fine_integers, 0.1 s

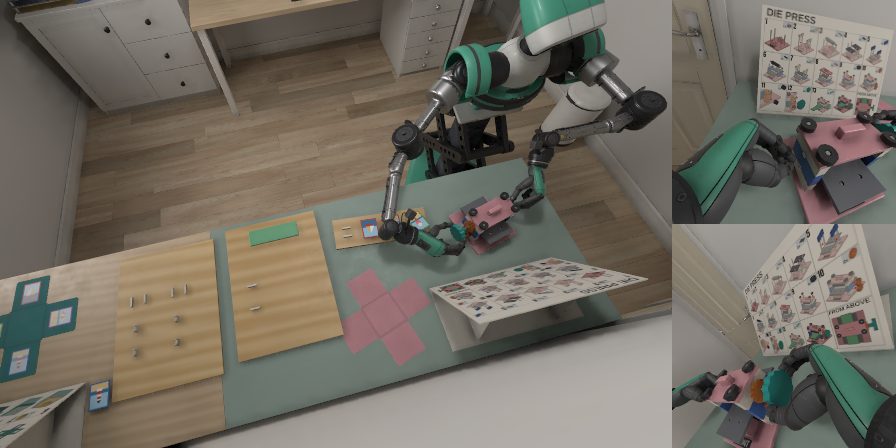R 573 -399 77, -24 93 -26, 97 25 0, 49, tips 16 13 124, 23 77 125, 7 78 125, -10 43 56, -22 42 51. L 513 -171 66, 16 -67 -72, -97 -24 1, 0, tips 15 -41 124, 24 -50 125, 7 -50 125, -10 -41 60, -21 -40 55. Base. Camera 891 -833 1021, -43 7 -90, 23 97 -4
57284,-39937,7704,-11868,-15299,-9039,4931,1580,1310,12422,2344,7725,12506,680,7757,12509,-1029,4289,5563,-2191,4172,5064,51271,-17102,6565,20096,-15647,8011,0,1539,-4117,12417,2426,-5008,12505,664,-4984,12505,-991,-4108,6041,-2122,-4009,5458,0,0,0

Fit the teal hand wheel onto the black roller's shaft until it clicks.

57122,-39720,7755,-11874,-15297,-9043,3486,1805,4040,11846,2183,6353,12236,612,6487,12136,-1064,4238,5613,-2120,4091,5144,51261,-17089,6584,20085,-15624,8034,0,1540,-4438,12315,2361,-4816,12430,640,-4804,12420,-1007,-4137,5991,-2052,-3961,5488,0,-8,1
